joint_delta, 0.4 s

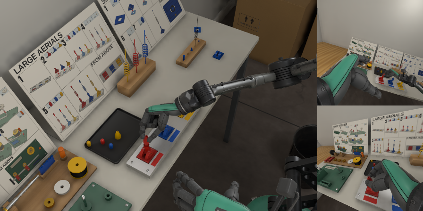R joints 37 26 -40 101 19 -51 82, 603 -25 112, 26 67 -69, 94 -33 3, 0, tips 15 37 124, 16 60 125, 7 45 62, -10 42 56, -22 42 51. L joints 9 40 37 137 85 -79 49, 408 246 371, 21 -80 -57, -98 -14 -17, 96, tips 15 12 123, 21 -106 124, 4 -106 125, -13 -107 122, -28 -104 102. Torso joints 236. Base. Camera 423 661 1081, 14 -64 -76, -98 -20 0

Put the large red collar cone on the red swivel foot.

R501498497494499498497499t501514495i502487495m500499500r500500500l501499500 B500500500
